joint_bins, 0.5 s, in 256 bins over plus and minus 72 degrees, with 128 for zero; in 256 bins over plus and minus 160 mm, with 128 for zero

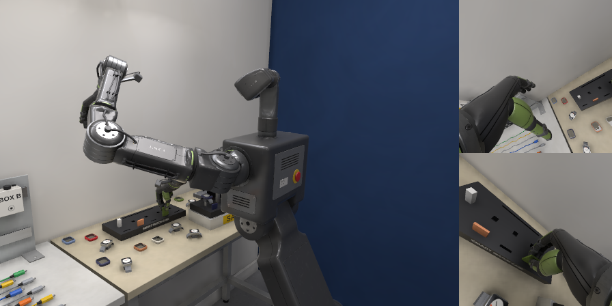R joints 77 14 -97 93 -143 84 -91, 525 -5 69, 4 -10 -99, 100 -7 4, 1, tips 14 38 124, 24 53 125, 6 54 125, -10 43 56, -22 42 50. L joints 117 53 -73 91 84 -99 37, 498 291 462, 0 0 -100, -100 0 0, 96, tips 15 12 123, 21 -106 124, 4 -106 125, -13 -107 122, -28 -104 102. Torso joints 473. Base. Camera -532 947 657, 58 -78 -23, -80 -60 3

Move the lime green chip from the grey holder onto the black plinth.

127 128 127 127 127 127 128 0 128 128 128 128 129 129 128 127 128 128 128 128 128 128 128 128 128 128 128 128 128 128 255 128 128 128 128 128 128 128 128 128 128 128 128 128 128 128 128 128 128 128
